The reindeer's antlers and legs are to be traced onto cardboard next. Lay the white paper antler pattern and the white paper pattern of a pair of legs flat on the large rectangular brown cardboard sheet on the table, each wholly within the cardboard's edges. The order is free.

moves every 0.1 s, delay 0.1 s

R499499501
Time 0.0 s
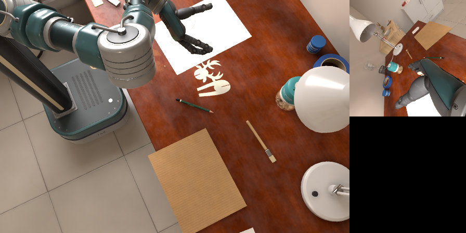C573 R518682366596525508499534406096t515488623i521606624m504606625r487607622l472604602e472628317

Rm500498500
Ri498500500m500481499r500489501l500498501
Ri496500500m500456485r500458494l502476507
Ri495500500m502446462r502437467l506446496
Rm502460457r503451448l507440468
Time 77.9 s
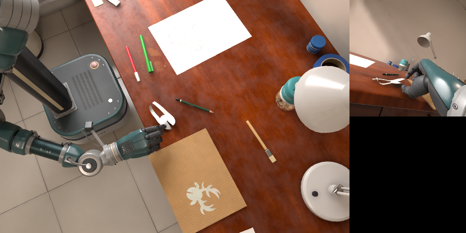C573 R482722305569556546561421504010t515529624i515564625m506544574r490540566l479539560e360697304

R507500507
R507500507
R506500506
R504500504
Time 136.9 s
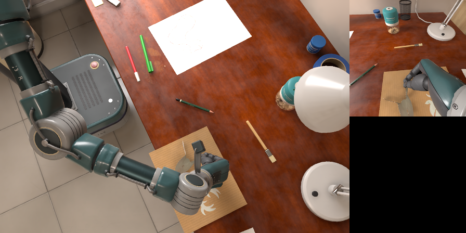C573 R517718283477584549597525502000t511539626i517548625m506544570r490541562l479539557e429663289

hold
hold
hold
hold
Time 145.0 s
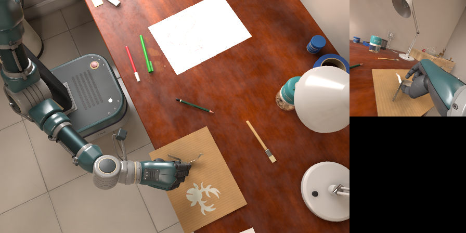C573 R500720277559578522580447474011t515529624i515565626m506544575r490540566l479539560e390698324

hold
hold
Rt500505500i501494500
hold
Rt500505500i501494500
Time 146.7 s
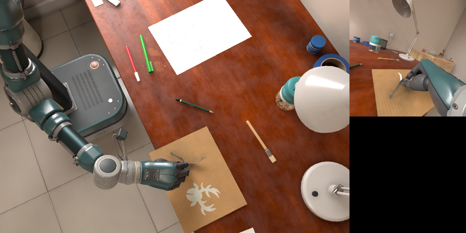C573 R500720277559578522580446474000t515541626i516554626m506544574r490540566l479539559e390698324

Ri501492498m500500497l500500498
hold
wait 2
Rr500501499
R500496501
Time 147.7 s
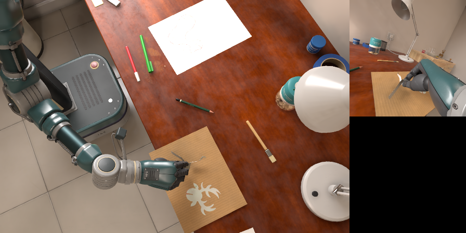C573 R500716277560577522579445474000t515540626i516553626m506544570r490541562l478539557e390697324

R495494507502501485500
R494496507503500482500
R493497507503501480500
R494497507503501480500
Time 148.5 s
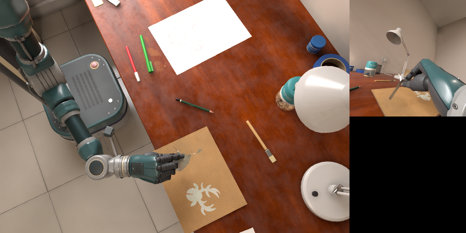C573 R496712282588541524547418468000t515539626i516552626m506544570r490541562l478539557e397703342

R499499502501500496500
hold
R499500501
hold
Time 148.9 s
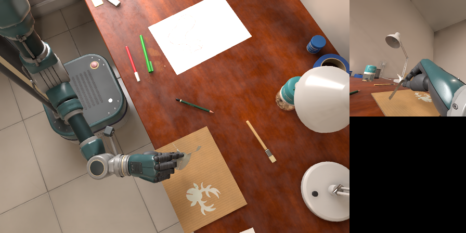C573 R496711282590536524542416467000t515539626i516552626m506544570r490541562l478539557e400704344

hold
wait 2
R499502501498499498500
R499504501495499495500
R499508500493498490500
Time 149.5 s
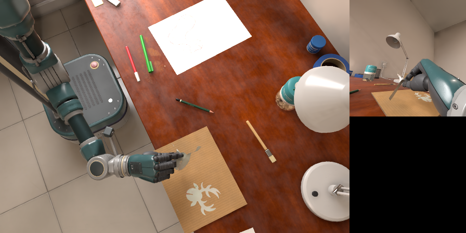C573 R496712282591535524541415469000t515539626i516552626m506544570r490541562l478539557e400704343

R498509500490497488500
R498510498487496489500
R497508496484496492500
R498507495482496495500
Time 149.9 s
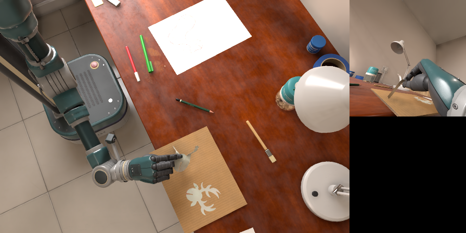C573 R496715281594525523529406483000t515539626i516552626m506544570r490541562l478539557e406703340

R498506494481496497500
R498506494480496498500
R498506494480496498500
R498505496480497500500
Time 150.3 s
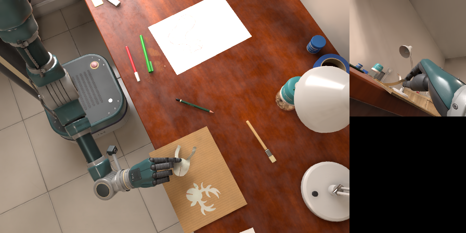C573 R495718279594526522524404510000t515539626i516552626m506544570r490541562l478539557e409700330

R499503498481497502500
R499501499481497503500
R499501499480498504500
R499502499480498504500
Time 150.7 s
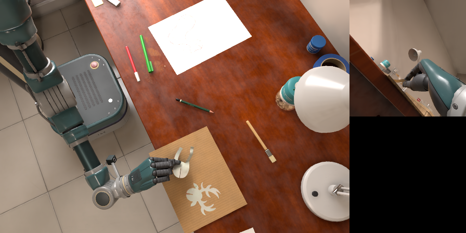C573 R495720277593533517525410536000t514539626i516552626m506544570r490541562l478539557e409698324

R499502499480498503500
R499501498480497503500
R499501499480498503500
R499502499481498504500
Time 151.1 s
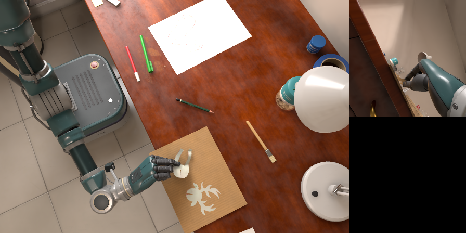C573 R494721276590541510528425561000t514539626i516552626m506544570r490541562l478539557e406697321

R499502499481498504500
R499502498481498504500
R499502498482498504500
R499501499485499503500
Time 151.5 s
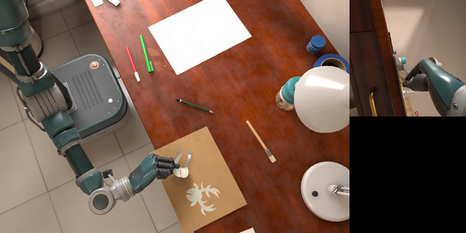C573 R494723275588547500529445578000t514539626i516552626m506544570r490541562l478539557e403696319

R499500499489499503500
R499500500
hold
R500499501503501499500
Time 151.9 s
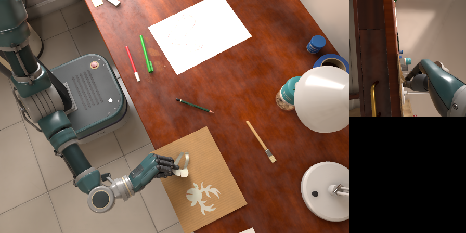C573 R494723274586550495530457585000t514539626i516552626m506544570r490541562l478539557e401696319

R500497500507501499500
R500496500512502499500
R500494499515502499500
R500493500518502499500
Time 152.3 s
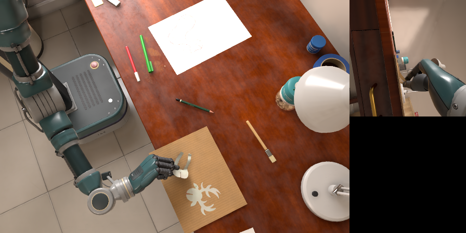C573 R494722274587549499531447579000t514539626i516552626m506544570r490541562l478539557e402696319

R499493500519502499500
R499494499519502499500
R499494499519503499500
R500492500519503500500e502501500
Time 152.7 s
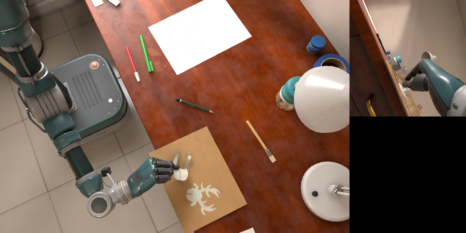C573 R494720273588547509532428562000t514539626i516552626m506544570r490541562l478539557e404696319

R500492501519504502500e499502503
R500491502518505503500
R500491502518505504500
R500491502518505504500
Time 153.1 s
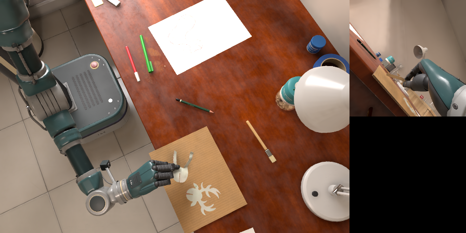C573 R494716274587546516537416539000t514539626i516552626m506544570r490541562l478539557e404697320

R501491501518505504500
R501491502517505504500
R500491502516505504500
R500493502513504503500
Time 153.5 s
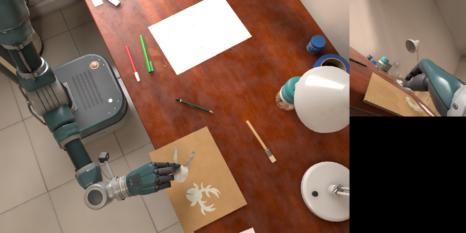C573 R494713274585547522545412515000t513539626i516552626m506544570r490541562l478539557e402699325

R500495501510503502500
R500497501505502501500
hold
hold
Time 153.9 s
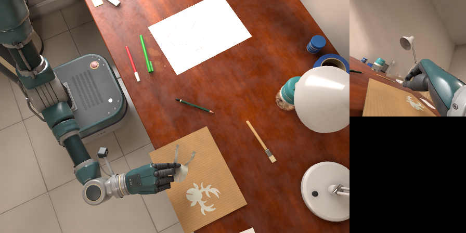C573 R494711274585547524548412503000t513539626i516552626m506544570r490541562l478539557e401700327

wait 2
R495499504501499503500
R490499507502499507500
R483499511503498512500
R478499514503497515500
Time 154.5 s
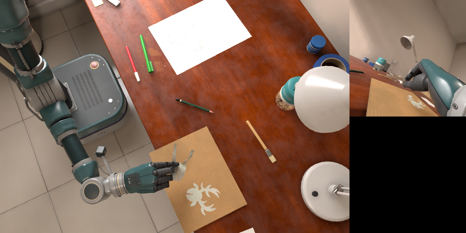C573 R492712276583550526551414502000t513539626i516552626m506544570r490541562l478539557e398700328

R475500516504496517500
R474500517504496518500
R474501517505496518500
R474501517504495518500
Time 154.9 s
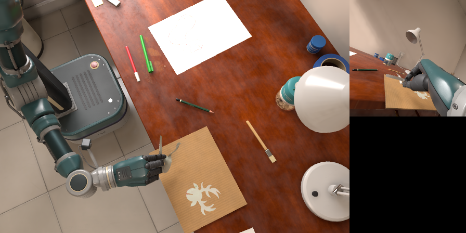C573 R482712282568566532569428501000t513539626i517552626m506544570r490541562l478539557e385698328

R475501516504495518500
R475500516504495518500
R475501517504495518500
R475501518504494518500
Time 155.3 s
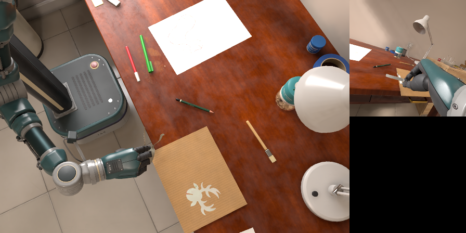C573 R471713288548578540585447502000t513539626i517552626m506544570r490541562l478539557e373694325

R476502517504494518500
R479504516503494518500
R485508516501494518500
R491512516498494518500
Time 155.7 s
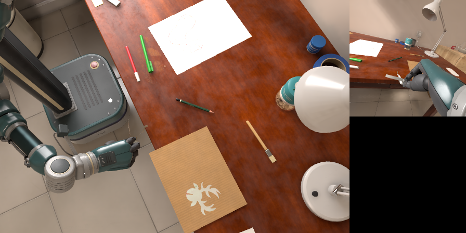C573 R461715295524585547595469507000t513539626i517552626m506544570r490541562l478539557e365688321

R495515516497494518500
R497516515497494518500i501494498
R501514511497498514500
R504510507497503510500
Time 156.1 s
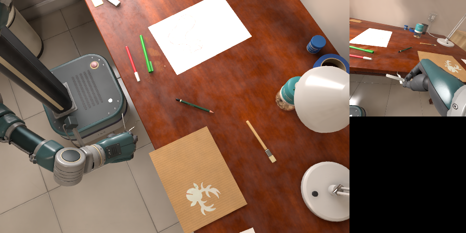C573 R457721301499589545599494515000t513539626i517552626m506544570r490541562l478539557e364683314

R508505503499508506500t502510497i501494498e503499497
R512501500500512502500
R513500498500514500500i501493498
R512500498499515500500
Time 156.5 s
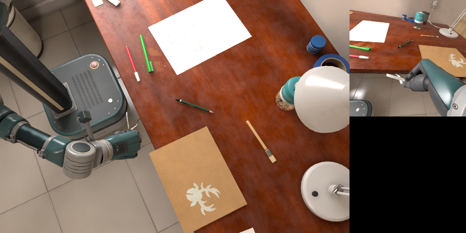C573 R459723302493590544600504507000t514539626i517551625m506544570r490541562l478539557e365683313

R509499498499517500500
R507499499500519500500
R504500499500520500500
R504500499500520500500
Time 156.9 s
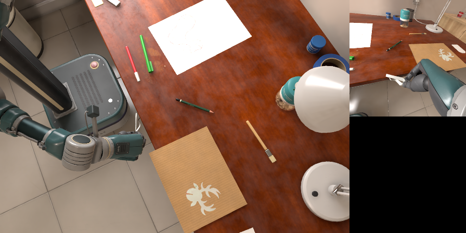C573 R464723301504590544599504484000t513539626i517551626m506544570r490541562l478539557e364686318

R504500500500520500500
R505500500500520500500
R504500500499520500500
R504500500499520500500
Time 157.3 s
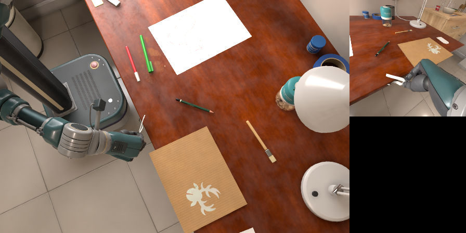C573 R466723300515590542590504457000t513539626i517551626m506544570r490541562l478539557e363689326

R504500500500520500500
R504500500500520500500e502507517
R503500499500520500500e499503510
R502500499499519500500e498502508
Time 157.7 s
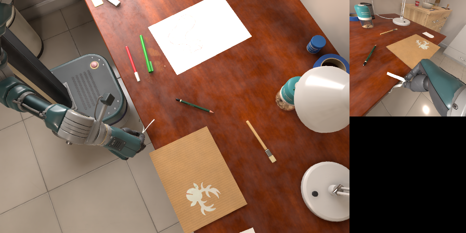C573 R468723299527590536575504434000t514539626i517551626m506544570r490541562l478539557e364693336

R502500500500516500500e502503508
R503499501500511500500
R502500501500506500500e503501503
hold
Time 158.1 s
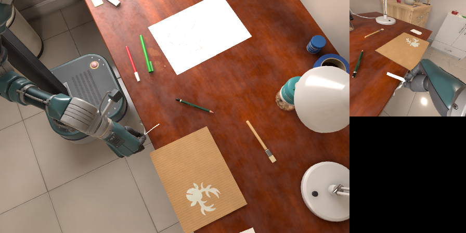C573 R469723298534590529559504419000t514539626i517551626m506544570r490541562l478539557e364694339

hold
hold
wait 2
R499499500500496500500e496495489
R499499500499492500500e490489477
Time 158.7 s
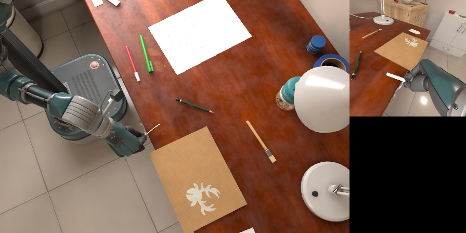C573 R469723298534590528557504418000t514539626i517551626m506544570r490541562l478539557e364694340

R498500499499488500500e485480464
R498500499500484499500
R498499498500482499500
R498499498500481500500
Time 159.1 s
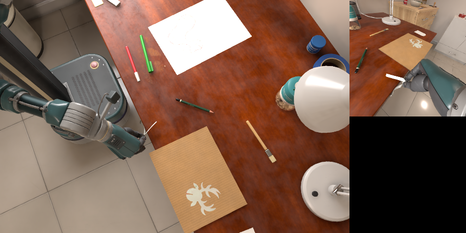C573 R468723298530590532569503428000t514539626i517551626m506544570r490541562l478539557e359687328

R499499499500481500500
R498500498500481500500
R498500498500481500500e504484473
R498499499500481500500
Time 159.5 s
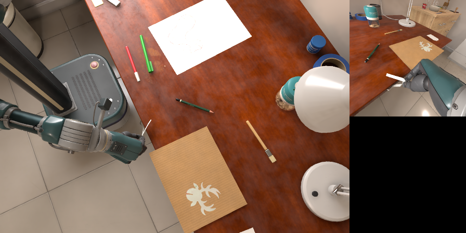C573 R467723297519590540587503451000t513539626i517551626m506544570r490541562l478539557e357677312

R496496499499481496500
R493494498498482492500
R491493497498484489500
R492492497498485488500
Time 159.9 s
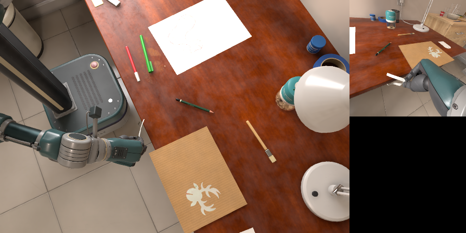C573 R465722296514590542596498472000t513539626i517551626m506544570r490541562l478539557e357673308

R497492498497489486500
R503493500496493483500e499512515
R507493502496497481500e500517521
R508494502495498481500
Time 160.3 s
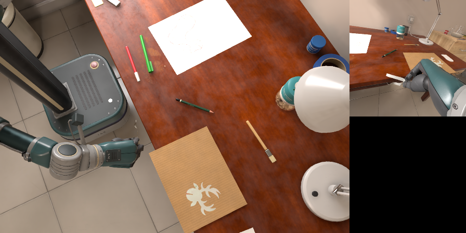C573 R464719295525588542597479487000t513539626i517551626m506544570r490541562l478539557e355675311

R509494502495499480500
R510495502495499480500
R510495502496499480500
R509495502496499480500
